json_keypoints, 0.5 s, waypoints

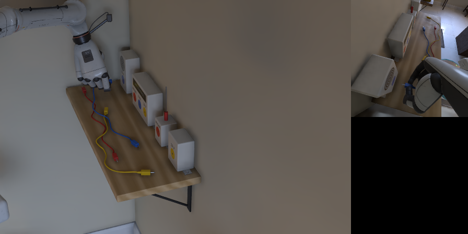R 701 72 33, 47 21 -86, -41 -81 -43, 0, tips 24 51 154, 26 79 157, 9 64 89, -14 61 79, -31 60 72. Base. Camera -364 -1525 1050, 56 64 -52, 76 -65 1
{"arm": {"points": [644.5, 46.4, 135.5, 705.1, 80.1, 37.1, 696.9, 64.0, 28.5], "thumb": [24.1, 50.7, 154.1], "index": [25.8, 79.3, 156.9], "middle": [9.3, 64.3, 88.5], "ring": [-14.2, 61.1, 79.4], "little": [-31.2, 59.5, 72.3]}, "base": [0.0, 0.0, 0.000]}

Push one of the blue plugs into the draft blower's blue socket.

{"arm": {"points": [647.5, 44.7, 135.3, 708.4, 79.1, 37.3, 700.1, 62.8, 28.5], "thumb": [26.2, 56.7, 151.1], "index": [26.9, 73.3, 153.8], "middle": [9.2, 64.6, 88.6], "ring": [-14.4, 61.4, 78.9], "little": [-31.2, 59.5, 71.3]}, "base": [0.2, -0.1, 0.000]}
